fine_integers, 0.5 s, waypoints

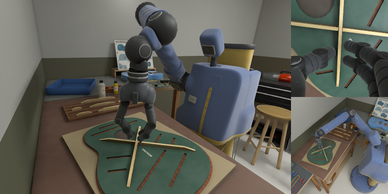R 766 162 89, 1 -1 -100, -73 68 -1, 13, tips 0 -19 177, 15 17 178, -15 17 178. Base. Camera 1038 541 377, -60 -73 -33, -78 62 3
76554,16215,8864,-12461,28728,-181,1274,0,-1851,17683,1517,1661,17798,-1517,1685,17800,0,0,0

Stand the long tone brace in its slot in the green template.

76622,16163,9166,-12461,28736,-180,5763,0,-4839,18343,1517,4845,18458,-1517,4864,18458,-2,3,1
